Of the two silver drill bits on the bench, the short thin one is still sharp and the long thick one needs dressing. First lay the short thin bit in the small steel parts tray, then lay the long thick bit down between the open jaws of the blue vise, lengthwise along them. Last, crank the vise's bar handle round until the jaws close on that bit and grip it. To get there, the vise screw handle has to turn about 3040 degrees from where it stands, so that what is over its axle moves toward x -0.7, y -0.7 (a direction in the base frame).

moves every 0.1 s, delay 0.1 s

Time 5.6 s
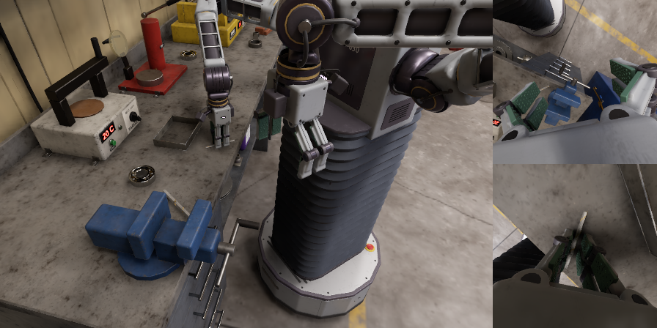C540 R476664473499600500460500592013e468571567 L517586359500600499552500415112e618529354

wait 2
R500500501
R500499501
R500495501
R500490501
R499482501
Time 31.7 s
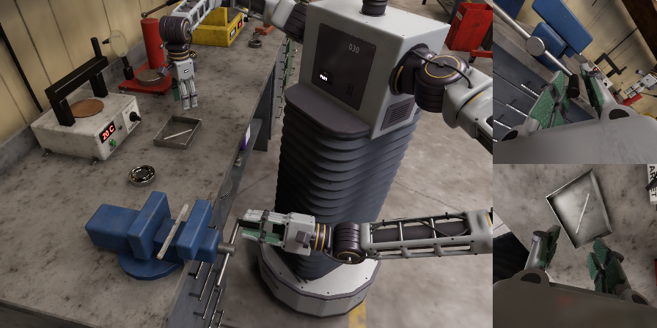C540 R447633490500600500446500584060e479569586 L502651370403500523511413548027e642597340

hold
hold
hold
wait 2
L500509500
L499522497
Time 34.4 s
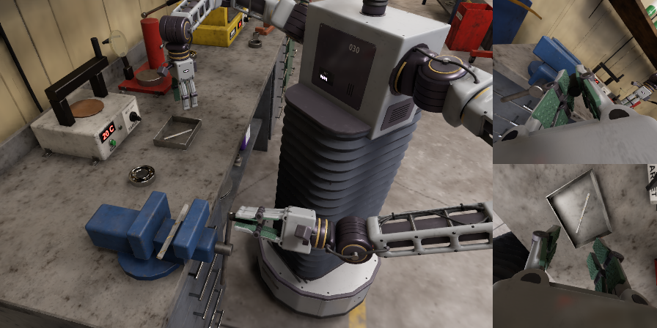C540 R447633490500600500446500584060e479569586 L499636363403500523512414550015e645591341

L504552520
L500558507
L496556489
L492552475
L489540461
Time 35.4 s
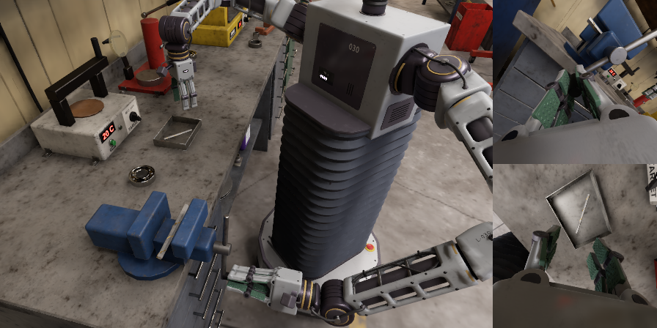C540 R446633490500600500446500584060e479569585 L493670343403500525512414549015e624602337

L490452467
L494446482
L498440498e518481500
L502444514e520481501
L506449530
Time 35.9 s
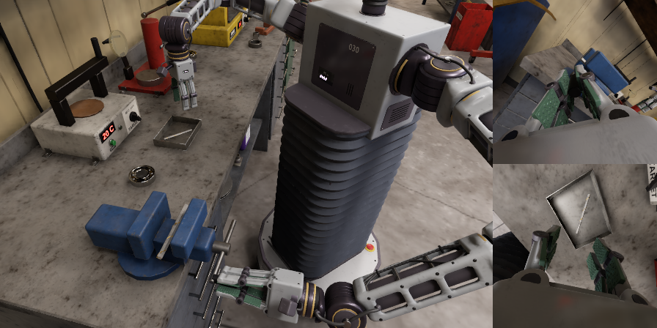C540 R446633490500600500446500584060e479569586 L490646332403501523510414550015e629593337

L509460541
L511473551
L513488556
L513506557
L512521555
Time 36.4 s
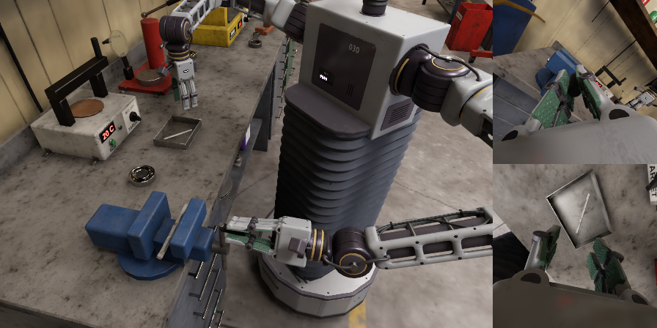C540 R447633490500600500446500584060e479569586 L495632354403500523511414550014e643589339

L510536544
L508548536
L503554518e473517495
L500560505e469517495
L495554487
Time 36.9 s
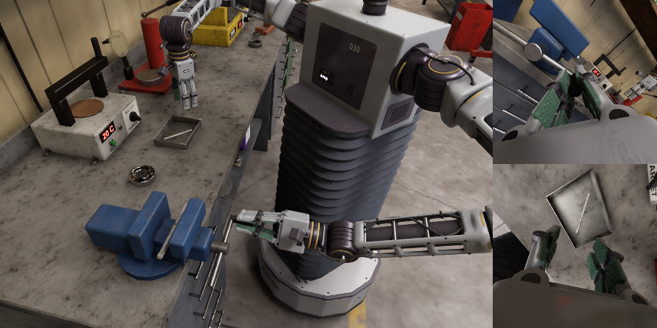C540 R447633490500600500446500584060e479569585 L499652371403499524513414549014e637595339

L491551472
L488538460
L486525451
L485508447e480499498
L485493447e483492497
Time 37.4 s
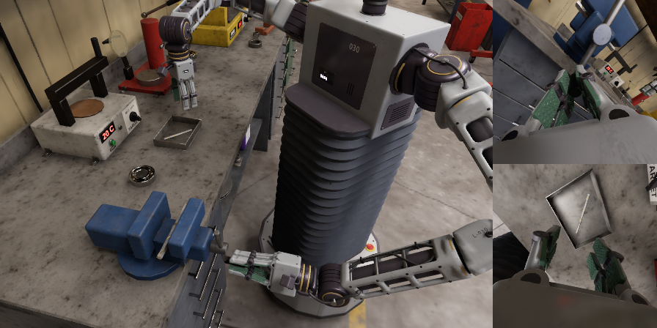C540 R446633490500600500446500584060e479569585 L494671354403499525513414549015e624602337

L486476452
L488464459
L491455470
L495455484
L497458493
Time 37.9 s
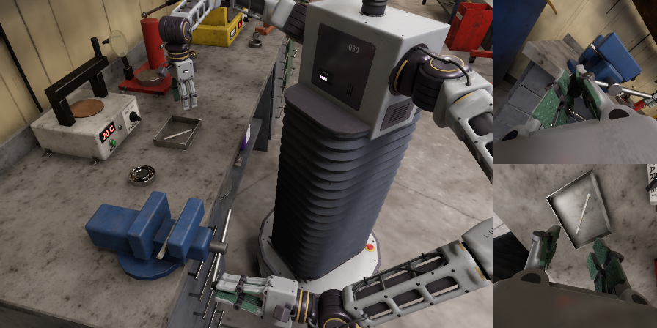C540 R446633490500600500446500584060e479569586 L488658333403501524511414550015e622596336

L499471501
L500482503
hold
L500494502
hold
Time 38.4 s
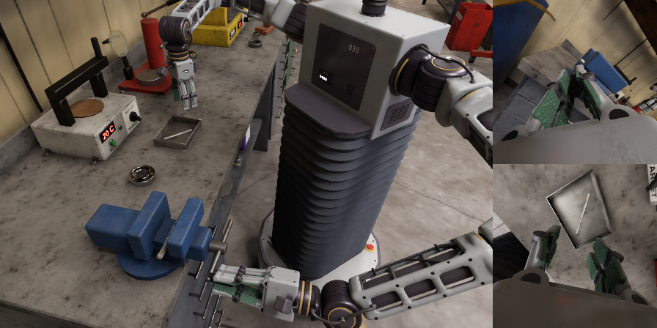C540 R447633490500600500446500584060e479569586 L488648332403501524511414550015e627592336

L500495502
L501487504
L501477508e505492500
L504466518e512489501
L506464528
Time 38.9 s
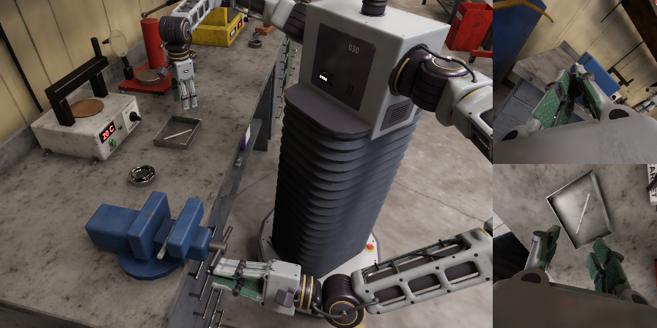C540 R447633490500600500446500584060e479569586 L488643334403501524511414549014e629591336

L509469540
L512476551
L513493554
L513507556
L512523551
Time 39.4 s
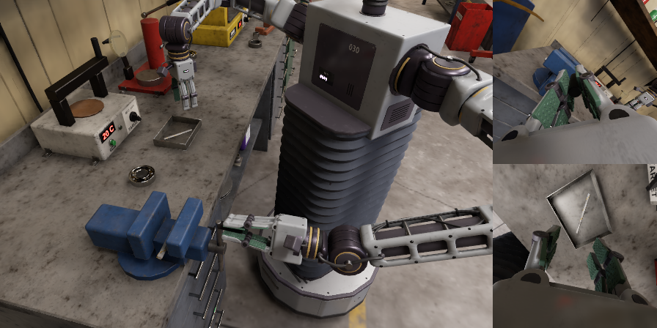C540 R447633490500600500446500584060e479569586 L493632355403500523512414550014e640589339

L510536543
L507549534e478512495
L503555518
L499559503
L496555487
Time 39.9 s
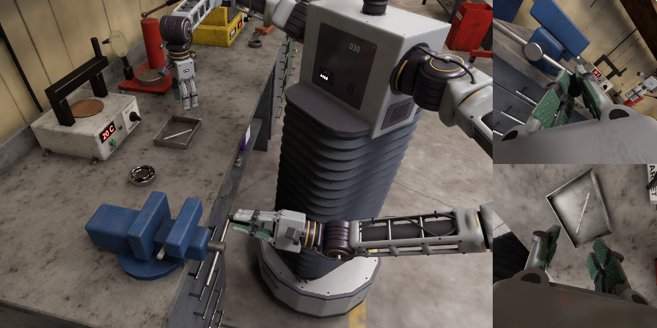C540 R447633490500600500446500584060e479569585 L496652371403498524514414549014e634595338

L492550471
L489539460e473511499
L487524451e477505499
L486509448e478497498
L485492447
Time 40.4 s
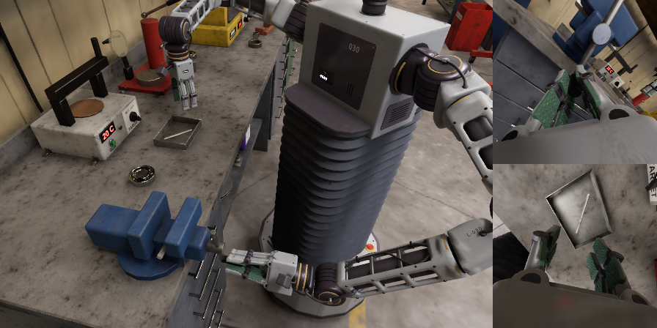C540 R446633490500600500446500584060e479569585 L492671354403499525513414549015e621602337

L486478450
L488463459
L491452468
L495446485e513479498
L498440498e517478499
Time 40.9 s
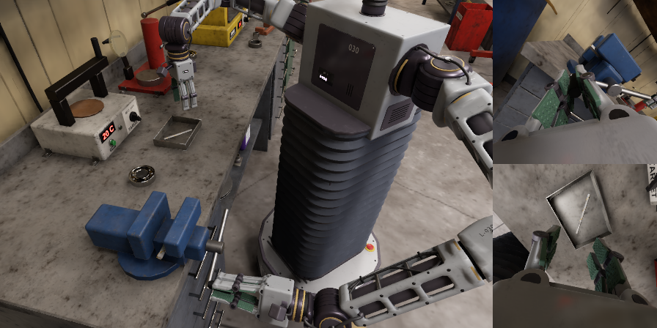C540 R446633490500600500446500584060e479569586 L486657333403501524512414550015e620595336

L502446515
L506449529
L509462541
L512473551
L513490555
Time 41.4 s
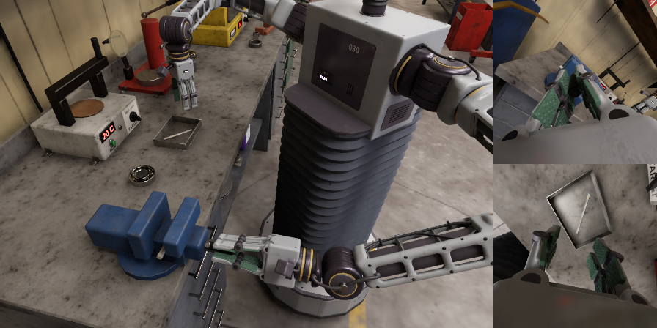C540 R447633490500600500446500584060e479569586 L489633344403501523511414550014e634587337

L513505555
L512521553
L510534544e486509497
L508548536
L504553520
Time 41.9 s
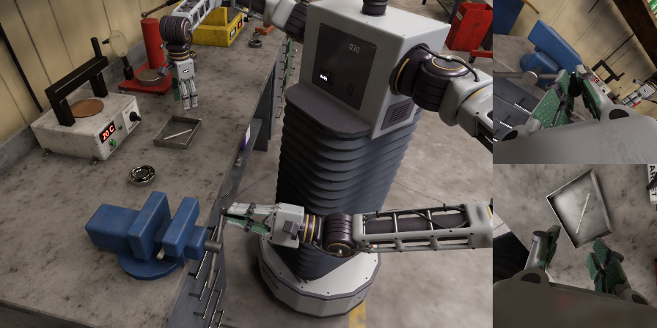C540 R447633490500600500446500584060e479569586 L494640368403498523513414549014e637591338

L500558505
L496555489
L492550474e469514499
L489540462e470509499
L487526452
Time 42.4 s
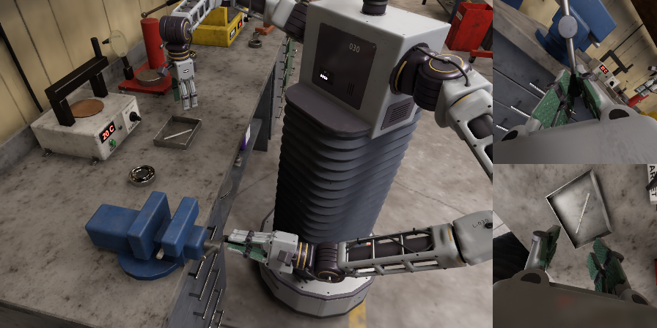C540 R447633490500600500446500584060e479569585 L493666365403498524514414550015e624599337

L485512447
L485494447
L485480448
L488465458e496482497
L490453465
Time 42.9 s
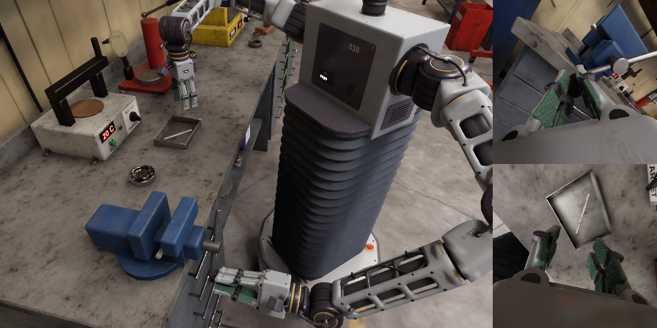C540 R446633490500600500446500584060e479569585 L486667340403500525512414549014e616599336

L494447483
L497441495
L502445513e521482500
L505447527
L509459540
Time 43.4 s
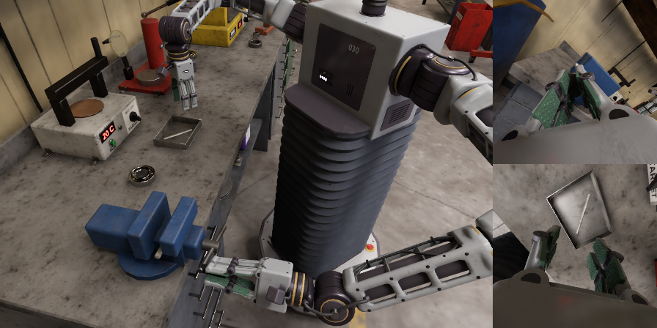C540 R447633490500600500446500584060e479569586 L485641336403501523511414549014e625588335

L511471549
L513487555
L513503556
L513519556
L510532545e488511498
